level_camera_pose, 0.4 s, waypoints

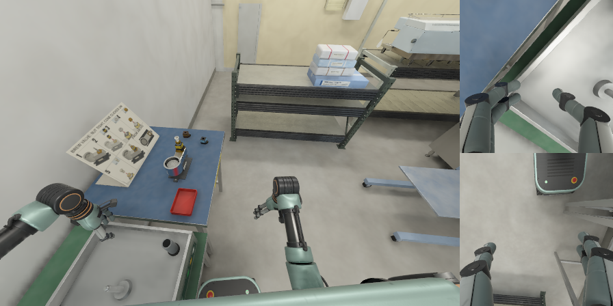R 191 706 278, 0 100 0, -100 0 -7, 126, tips 0 -75 146, 12 74 147, -12 74 147. L -457 631 194, 0 100 -1, 57 -1 -82, 51, tips 0 35 145, 12 -33 146, -12 -33 147. Base. Camera 1596, 0 74 68, 100 0 0
R548677319500600500400500493126t500500500i500500500m500500500 L386658299500600499557499418051t500500500i500500500m500500500 B500500500

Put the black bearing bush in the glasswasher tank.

L351663306500600498562498422051
